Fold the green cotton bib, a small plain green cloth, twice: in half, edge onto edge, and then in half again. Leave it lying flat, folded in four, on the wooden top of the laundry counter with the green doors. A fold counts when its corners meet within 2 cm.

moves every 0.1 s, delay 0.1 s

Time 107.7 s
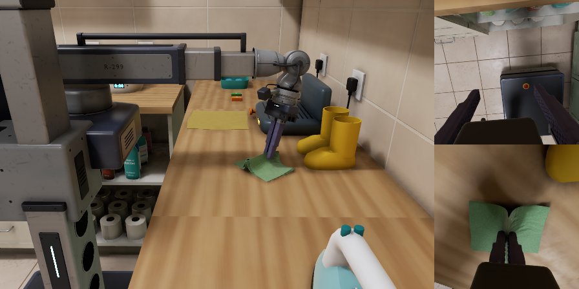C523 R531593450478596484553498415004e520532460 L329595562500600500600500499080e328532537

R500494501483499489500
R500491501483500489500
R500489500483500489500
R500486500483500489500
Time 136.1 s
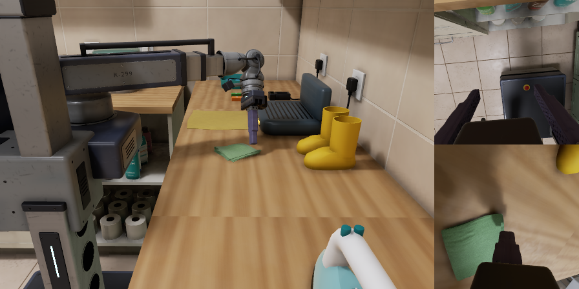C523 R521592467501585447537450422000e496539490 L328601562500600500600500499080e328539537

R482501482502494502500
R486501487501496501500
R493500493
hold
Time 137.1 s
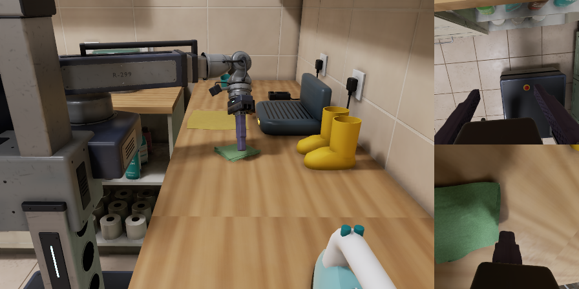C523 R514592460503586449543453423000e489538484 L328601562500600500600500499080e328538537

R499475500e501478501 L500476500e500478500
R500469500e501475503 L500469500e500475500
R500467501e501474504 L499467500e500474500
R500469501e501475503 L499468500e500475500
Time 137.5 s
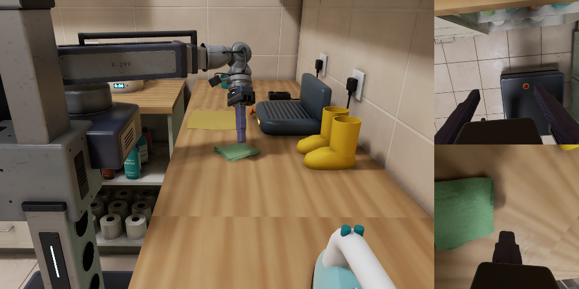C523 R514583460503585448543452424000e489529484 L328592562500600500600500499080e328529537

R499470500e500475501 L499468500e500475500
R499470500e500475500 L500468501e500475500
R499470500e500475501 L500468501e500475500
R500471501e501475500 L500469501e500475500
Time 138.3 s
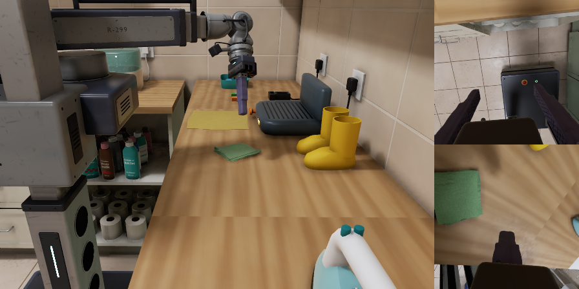C523 R514565460503586449543453423000e489511484 L328574562500600500600500499080e328511537

hold
hold
hold
R500499508500500500540
R502499516500500500540
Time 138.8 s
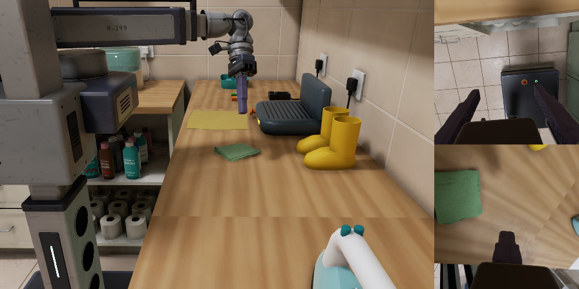C523 R514566460503586449543453423000e489512484 L328574562500600500600500499080e328512537

R505499527500500500540
R506499533500500500540
R506499532500500500540
R503499524500500500540
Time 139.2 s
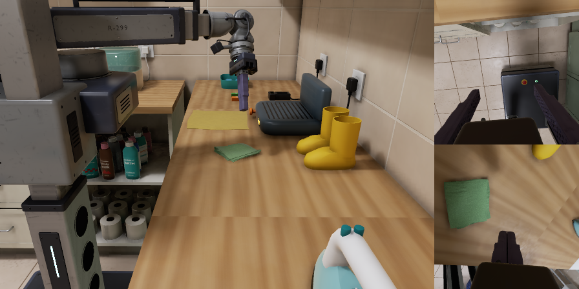C523 R516566471503586449543453423008e492512493 L328574562500600500600500499080e328512537

R502499514500500500540
R500499505500500500540
R500499501500500500540
R499499500500500500540
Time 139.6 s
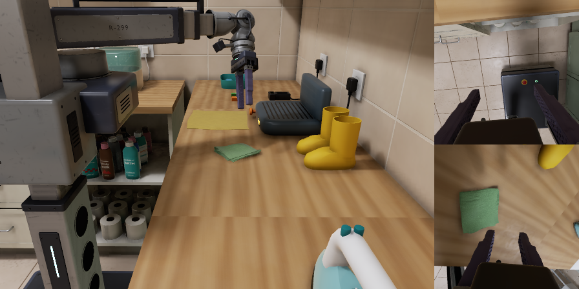C523 R517565476503586449543453423044e492512496 L328574562500600500600500499080e328512537

hold
hold
hold
hold
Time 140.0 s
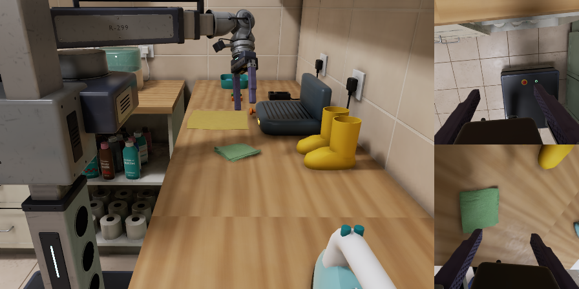C523 R517565476503586449543453423080e492512496 L328574562500600500600500499080e328512537

hold
hold
hold
hold
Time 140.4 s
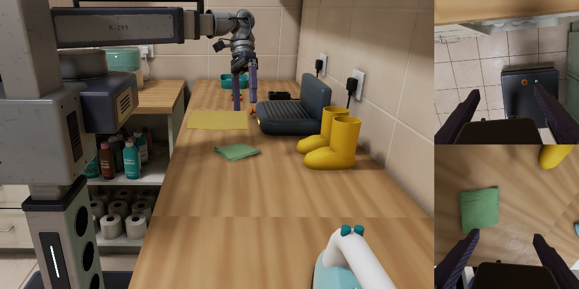C523 R517565476503586449543453423080e492512496 L328574562500600500600500499080e328512537

hold
hold
hold
hold
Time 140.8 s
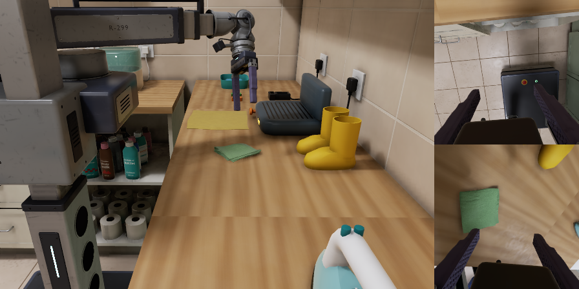C523 R517565476503586449543453423080e492512496 L328574562500600500600500499080e328512537

done
